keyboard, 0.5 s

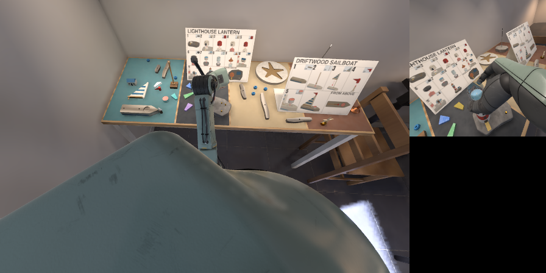R 35 563 626, -29 72 64, 92 1 40, 36, tips 20 18 149, 19 94 151, 8 52 87, -13 50 77. Base. Head 53 63. Camera 788, 0 89 46, 100 0 0

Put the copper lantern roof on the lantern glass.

> d5 r10 s10 z3 thumb -1 -2 0 index 0 2 -1 ring 0 -1 1
